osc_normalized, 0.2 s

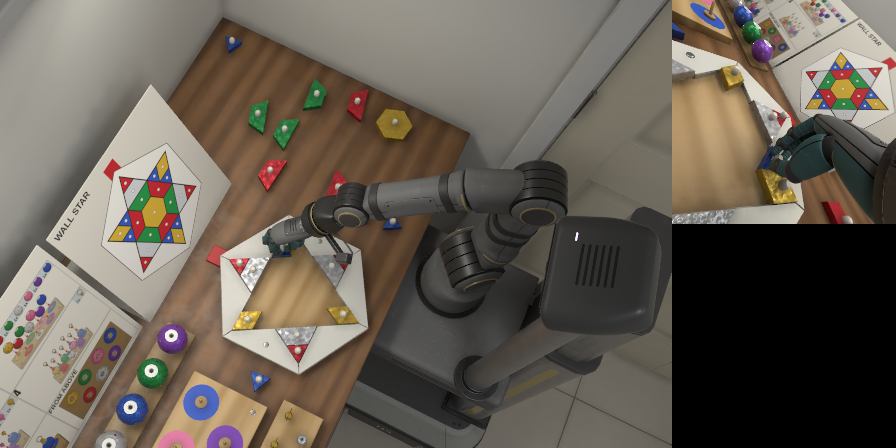R 390 124 38, 3 3 -100, 88 48 4, 3, tips 13 31 104, 20 45 105, 5 48 105. Base. Camera 221 591 1461, 6 -37 -93, -90 -43 11

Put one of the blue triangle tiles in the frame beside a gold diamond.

[0.000, 0.000, 0.003, 0.000, 0.000, 0.000, 0.82, 0.005, -0.067, 0.019, 0.007, 0.041, 0.010, 0.001, 0.044, 0.017, 0.000, 0.000, 0.000]
